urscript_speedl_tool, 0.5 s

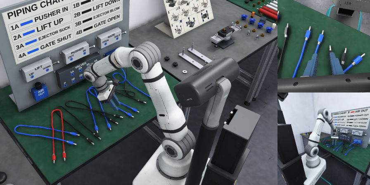R -61 1164 1108, 49 86 -12, -26 1 -97, 28. Base. Camera 1222, 3 69 72, 100 -4 0

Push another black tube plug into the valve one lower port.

speedl(in_tool([-0.023, 0.034, 0.068, -0.03, -0.08, 0.03]), a=5)
rq_move(191)
set_base([0.000, 0.000, 0.000])
